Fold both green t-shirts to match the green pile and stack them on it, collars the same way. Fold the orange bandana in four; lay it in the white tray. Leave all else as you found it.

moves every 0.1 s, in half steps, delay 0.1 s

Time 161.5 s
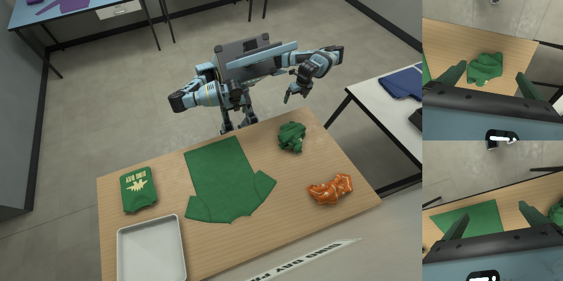C561 R519738424500600499596501529110e445699422 L607725438500600500596500529110e662693488

hold
R500496500e502508494 L500496500e500506494
R499484502e511520485 L499484502e501516483
R499470502e514520482 L499470502e499516476
R500458500e518510483 L500458500498500499500e495508474
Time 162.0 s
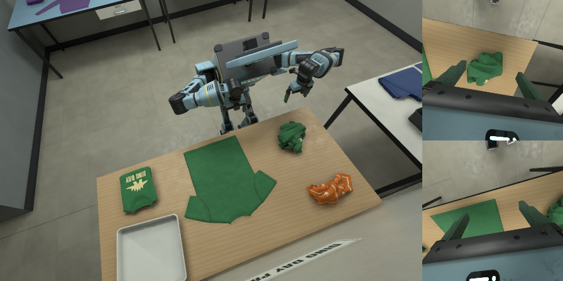C561 R519734424500600499596501529110e447702419 L607721438500600500596501529110e662696485

R500452500498500499500e519500486 L500450500e492496477
R500450500e519492491 L500450500e491482485
R500458500e513486495 L500460500e493472495
R500464500e512482496 L500464500e497466503
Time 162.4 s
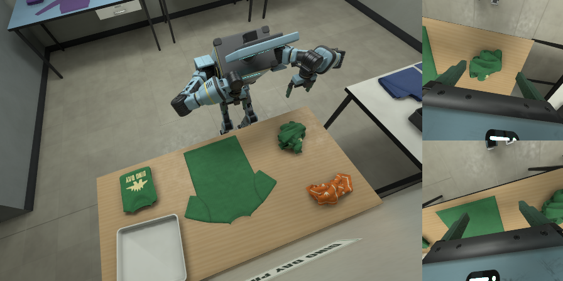C561 R519723424500600499596500529110e450701417 L607710438500600499596500529110e660692482

R500462500e510480498 L500462500e496462505
R500464500e509478499 L500464500e497464503
R500462500e506470502 L500462500e497462503
R500458500e502460505 L500458500e496456505
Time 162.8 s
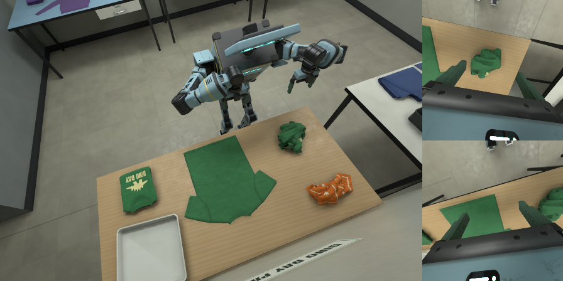C561 R519715424500600499596501529110e452696417 L607702438500600499596500529110e659684482

R500458500e500458506 L500458500e496458505
R500462500e500462506 L500462500e496460505
R501468498e500466504 L501468498e497464503
R501476498e498468506 L501476498e500468504
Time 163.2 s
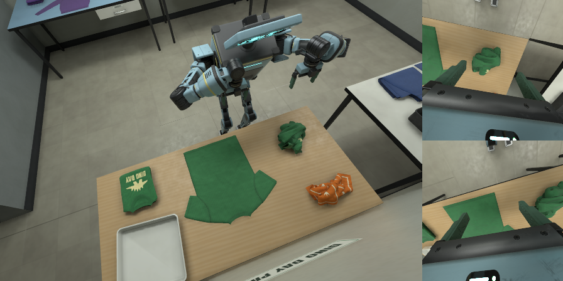C561 R519706424500600499596501529110e452687418 L607693438500600499596500529110e658675483

R501488498502500501500e496480505 L501488498502500501500e499480502
R500500500 L501502498
hold
L500496500
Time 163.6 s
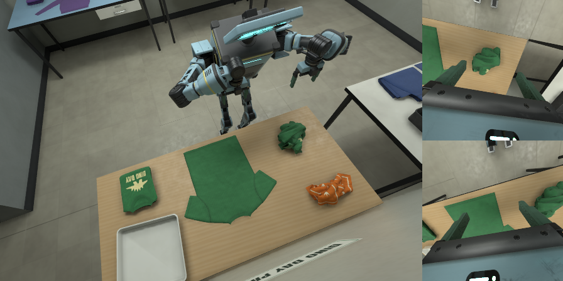C561 R519705424499600500596501529110e451685419 L607693437500600500596500529110e659673484

hold
hold
B501499500
B503496500
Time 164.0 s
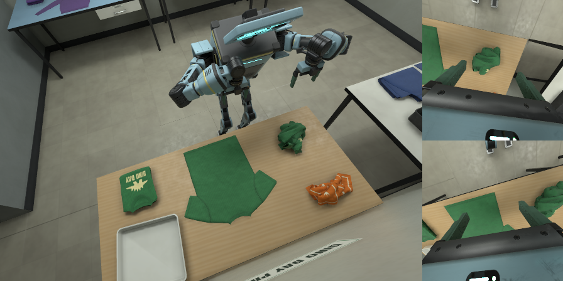C561 R519705424499600499596501529110e451685419 L607692437500600500596500529110e658673483

B505492501
B508488501
B511484501
B513480501
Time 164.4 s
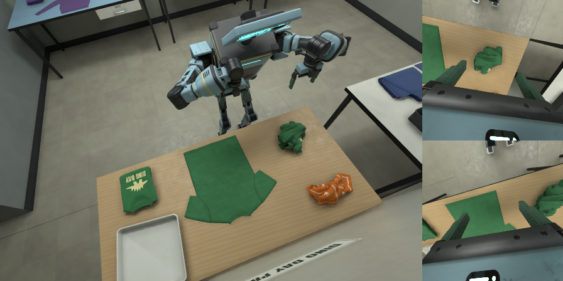C561 R516705420499600499596501529110e448685414 L603692433500600500596501529110e655673479

B515477502
B517474502
B518472503
B520469503
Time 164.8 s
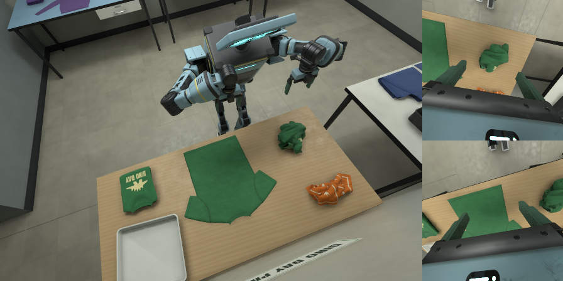C561 R507705407499600499595501530110e440685403 L594692422500600500595500530110e647673470

B522467503
B523465502
B524464502
B524463503
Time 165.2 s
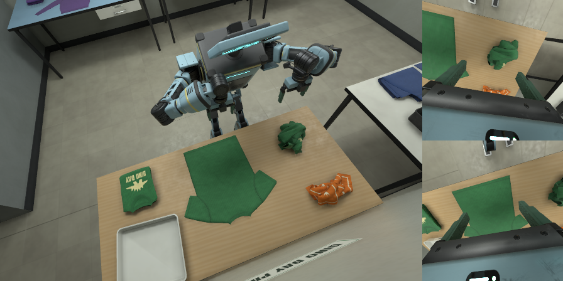C561 R497705395499600499595501530110e430685389 L585692410500600500595500530110e636673457

B525462504
B525462503
B525462503
B525463503
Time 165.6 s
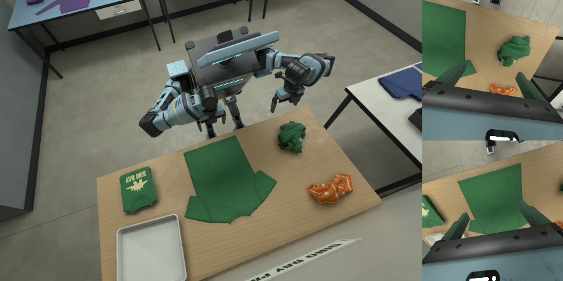C561 R485705377499600499595501531110e418685372 L572692393500600500595500532110e624673442

B524464503
B523465503
B522466503
R500500500 B521469502
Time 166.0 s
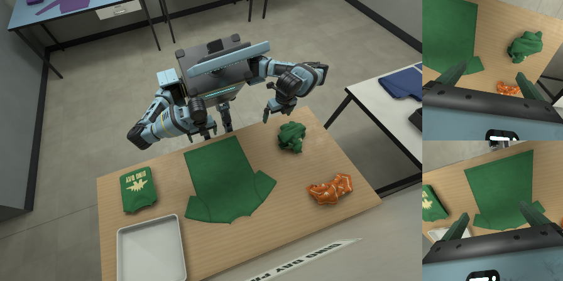C561 R476705364499600499595501532110e408685357 L563692381500600500595500532110e613673429

B519472502
B517474502
B515477502
B513480502
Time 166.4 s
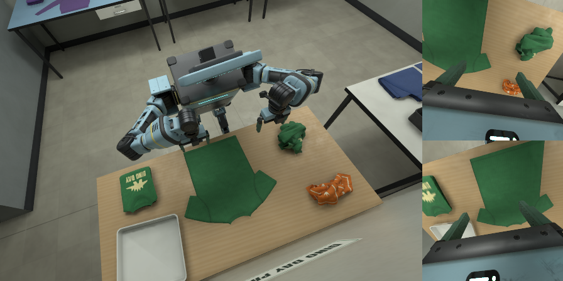C561 R468705353499600499595501533110e400685345 L555692370500600500594500533110e604673418

B511484501
B508487501
B506491501
B503495500
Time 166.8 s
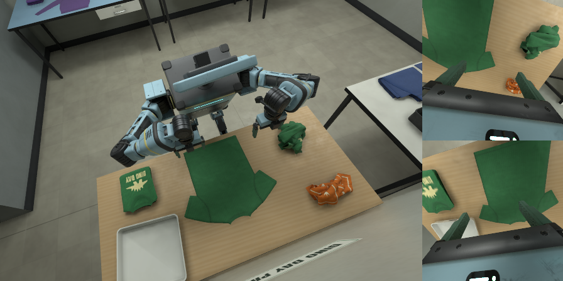C561 R464705347499600500594501533110e396685339 L551692365500600500594500533110e600673413

hold
hold
R515506515500500500497e506488500 L509512493500500500497e504498506
R528514527e515476500 L516526483500500500493e506494511
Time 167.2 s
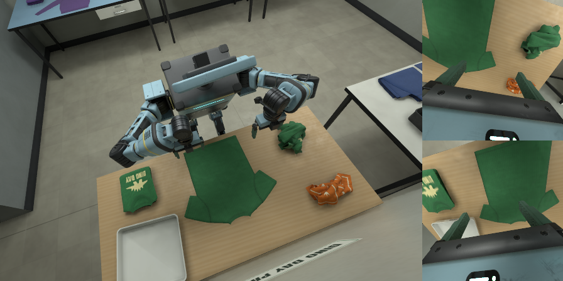C561 R465706348499600499594501533107e397684339 L551693364500600500594500533107e600673413

R536518532500500500496e522472500 L520532478e507494514
R539522536500500500492e523470501 L520534478500500500496e507494514
R542524539e527464503 L522538479e506496511
R543526542501500498494e535472499 L523542475500500500494e505500509
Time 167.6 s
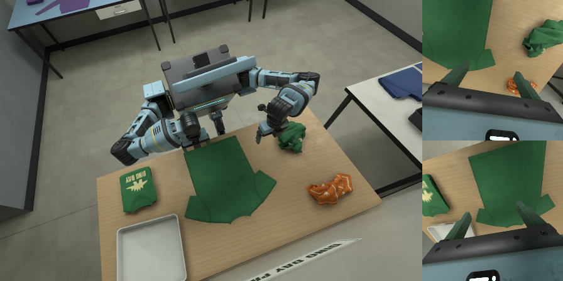C561 R474711357499600499594501533094e402677339 L556702358500600500594500533094e602672416

R547532548e548490494 L527548472e506512502
R551538549500500500493e560500492 L527552470500500500493e506522496
R556544553e570506492 L528560468e507530494
R559550557500500500493e576510495 L528566468498500499493e507532494
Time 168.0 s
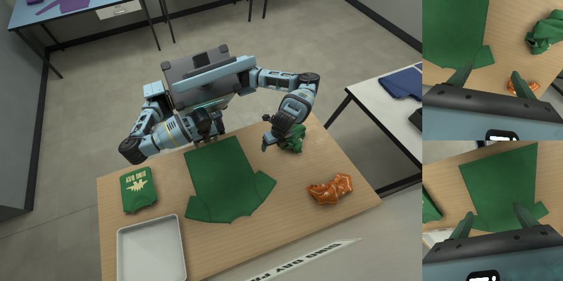C561 R484719367499600499594501533086e415676338 L561712352500600501594500533086e603676415

R560554559503500499500e579514498 L526570468e505534493
R559558561503500499493 L526574468500500500493e501534487
R559562561 L524576469
R557566560501500498492 L523580471498500499492
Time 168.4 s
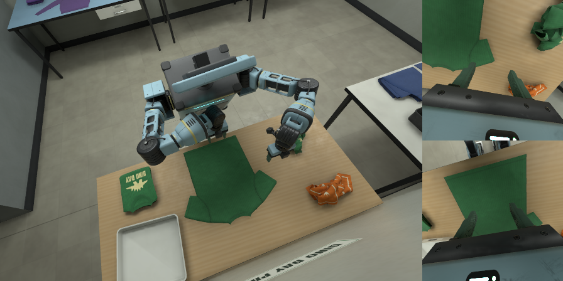C561 R499733382499600500594501533066e433679339 L568731344500600500594500533066e603683413

R555568560 L522582472
R552566556500500500494 L519578475500500500494
R548566552 L515576478
R543564548501500498494 L513572479498500499494
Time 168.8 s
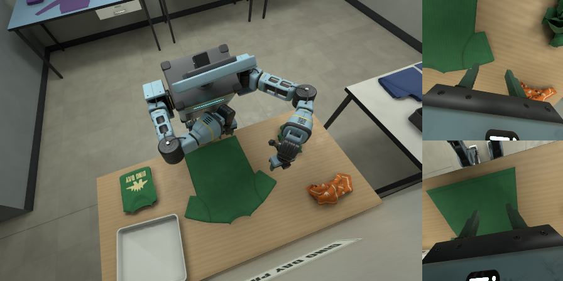C561 R510748394499600500594501533052e451687343 L572748339500600500594500533053e603692411

R536562543 L509568482
R531560539501500498496 L506564485500500500496
R527558535 L505560489e494520493
R525554530500500500497 L506554490500500500497
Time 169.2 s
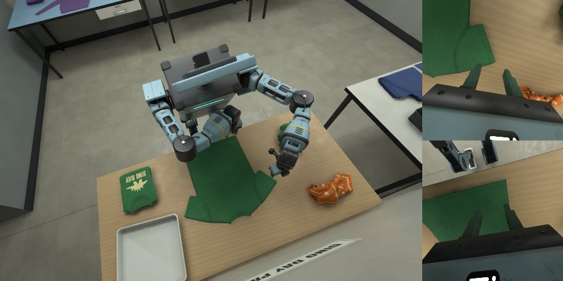C561 R516760401500600500594500533048e462695348 L573760336500600500594500533048e601698408

R522550526 L506548492
R519546523501500498497 L503544493498500499497
R515542521 L502542494
R514536519 L502534496
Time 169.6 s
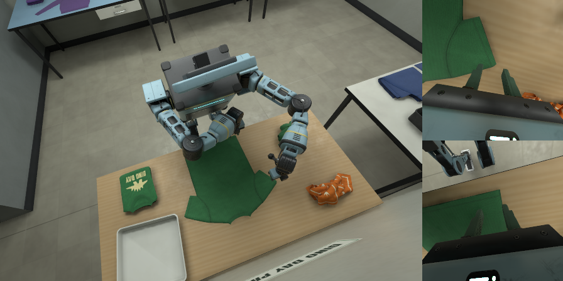C561 R521771407500600501594500533042e468701352 L574771334500600500594500533042e600703407

R508522512 L501520498
R503508503 L501506498
hold
hold
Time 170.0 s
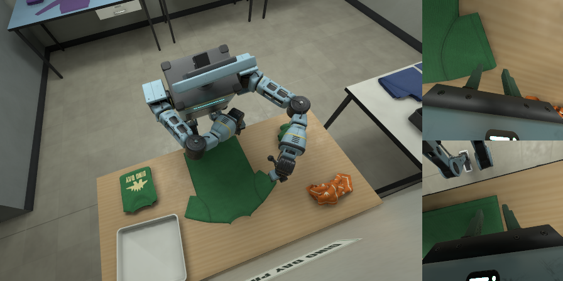C561 R522773408500600501594500533042e470703353 L574773334500600500594500533042e599704407

R498506499499500502500 L498506499
R498512499 L499514497499500502500
R500522500498500504500e508502508 L500522496500500504500
R500528500498500506500 L499528493500500506500
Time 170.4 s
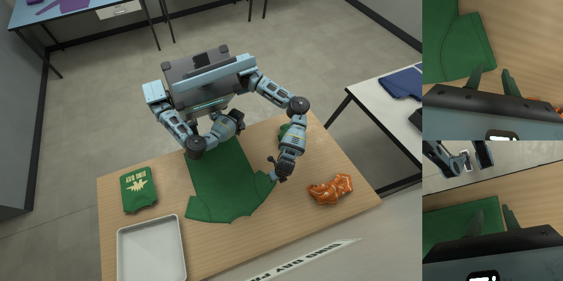C561 R521777408498600499594502533042e471703354 L574776333498600500594502533042e599706406

R500532500 L499532493
R498532499498500504500 L499534497499500502500
R500524500 L501524498
R500516500 L499516502
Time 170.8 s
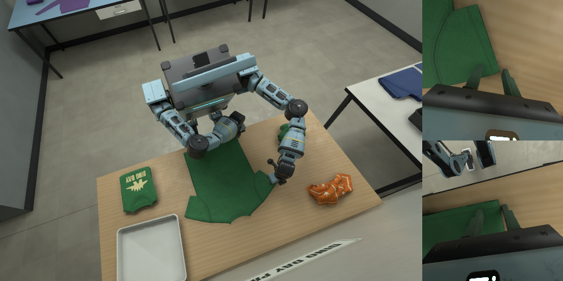C561 R521783408496600499594505533042e472706356 L574782333496600499594504533042e598709406

L499508502
L499508502500500500500
hold
hold
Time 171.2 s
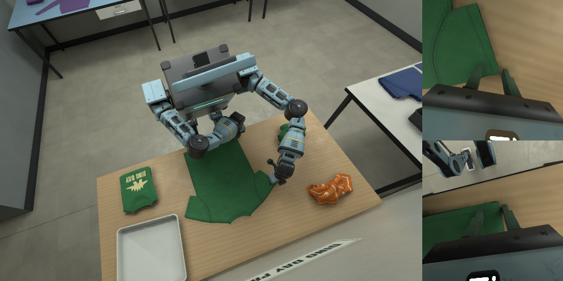C561 R521783408496600499594505533042e472707356 L574782333496600498594505533042e598709406

R498502499500500500492 L497506501502500501492
R496504498500500500484 L496506500502500501484
R494504498 L496504500
R495504496501500498490 L498506499501500498490
